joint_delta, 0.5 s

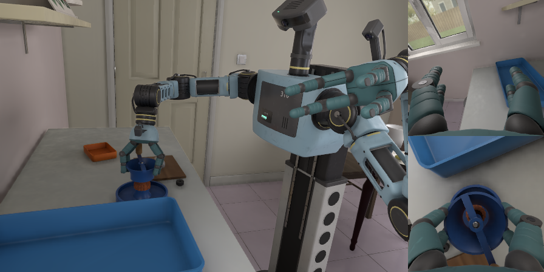R joints 82 35 -81 92 85 -75 85, 540 -69 108, 16 29 -94, 87 -49 0, 77, tips 19 -45 131, 19 48 131, -19 45 131, -19 -46 131. L joints 9 52 57 134 -111 88 -95, 414 439 423, 97 0 -22, -6 -96 -26, 112, tips 19 66 131, 19 -66 131, -19 -66 131, -19 66 131. Torso joints 699. Base. Camera 757 735 495, -44 -84 -31, -89 44 7

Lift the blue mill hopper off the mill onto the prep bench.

R555507546463551419472485t500521499i501464496m501468497r501531498 B500500500
